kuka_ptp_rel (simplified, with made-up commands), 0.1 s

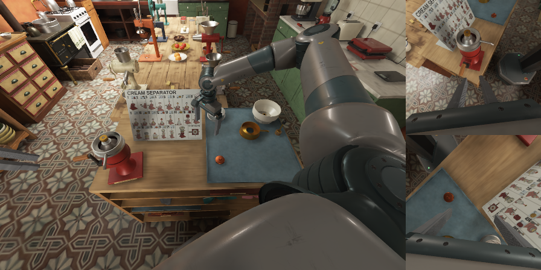R joints 98 53 -120 106 -92 66 131, 570 -343 1019, 0 0 -100, 98 19 0, 128. L joints 101 56 -113 88 -55 61 114, 649 315 1132, 4 -50 -86, -100 -8 0, 36. Torso joints 879. Base. Head -32 50. Camera 122 -40 1599, 54 -34 -77, -53 -85 0

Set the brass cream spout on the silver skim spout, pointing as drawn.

R: PTP_REL {A1 -0.63, A2 2.05, A3 -0.52, A4 -1.16, A5 -0.18, A6 -0.91, A7 -2.82}
L: PTP_REL {A1 -0.27, A2 -0.04, A3 -0.04, A4 -0.06, A5 -0.04, A6 -0.23, A7 -0.14}
SET_torso({t1 2.7})
